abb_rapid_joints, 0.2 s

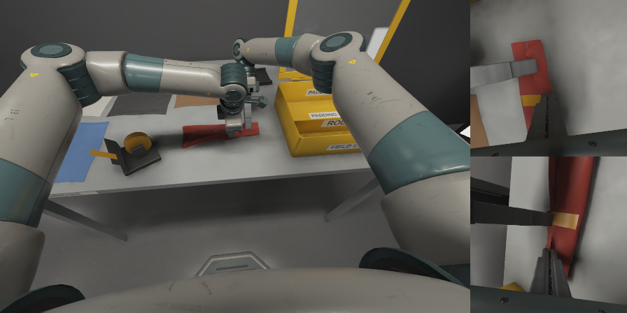R joints 91 8 -116 46 -48 105 -55, 621 -106 884, -64 0 -77, 77 -1 -64, 2. L joints 90 11 -99 103 -107 82 4, 594 -41 879, 26 0 -97, -97 0 -26, 1. Torso joints 671. Base. Head -6 54. Camera 129 -8 1385, 58 -6 -82, -10 -100 0
T_ROB_R: MoveAbsJ [90.9,7.9,-115.8,46.3,-48.4,105.1,-54.7], vmax, fine, tool0;
T_ROB_R: g_MoveTo 1.7;
T_ROB_L: MoveAbsJ [90.4,11.4,-98.9,102.6,-107.2,81.9,3.7], vmax, fine, tool0;
T_ROB_L: g_MoveTo 1.3;
Set_torso [670.6];
Set_base [0.0,0.0,0.0];
Set_head [-5.7,54.4];

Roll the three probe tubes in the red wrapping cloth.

T_ROB_R: MoveAbsJ [90.8,7.8,-115.8,46.2,-48.4,105.2,-54.8], vmax, fine, tool0;
T_ROB_R: g_MoveTo 0.0;
T_ROB_L: MoveAbsJ [90.2,11.4,-99.0,102.4,-107.1,81.8,3.6], vmax, fine, tool0;
T_ROB_L: g_MoveTo 0.0;
Set_base [0.1,0.0,0.0];
